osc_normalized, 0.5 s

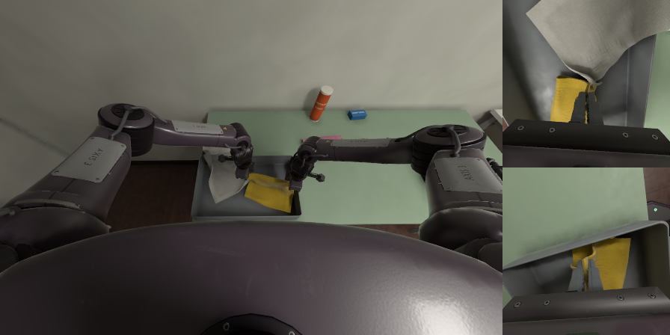R 416 -193 112, 3 -4 -100, -98 21 -3, 5. L 461 25 135, 4 -5 -100, 98 -21 5, 3. Base. Head 0 62. Camera 122 -2 851, 47 0 -89, 0 -100 0

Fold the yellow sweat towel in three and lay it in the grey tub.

[-0.003, 0.029, 0.205, 0.013, 0.041, 0.003, 0.99, -0.009, 0.023, 0.256, 0.008, 0.044, 0.000, 1.00, 0.000, 0.000, 0.000, 0.000, 0.000]
